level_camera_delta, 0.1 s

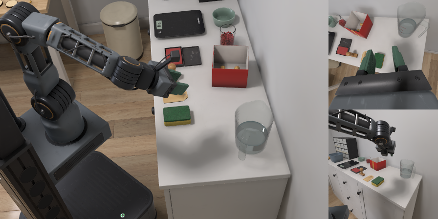R -26 859 840, 71 61 34, 39 6 -92, 42. Camera 1129, -6 76 65, 100 8 0

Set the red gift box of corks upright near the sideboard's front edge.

R519507548501511491500
